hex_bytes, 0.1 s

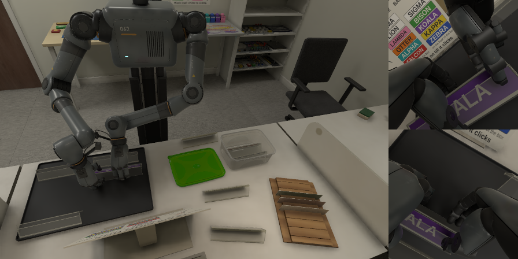R -351 774 521, 4 79 61, 22 59 -78, 28, tips 16 23 123, 25 64 124, 6 70 124, -13 41 61. L -271 784 538, 2 100 -4, -25 4 97, 60, tips 17 15 121, 25 -62 125, 6 -62 125, -14 -62 121. Base. Camera 814, 5 68 73, 100 -7 0

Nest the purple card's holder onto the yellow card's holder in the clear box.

800800800800800800DDA800800800800800800800800800800800800800800800800800800606800800800800800800800800800800800800800800800
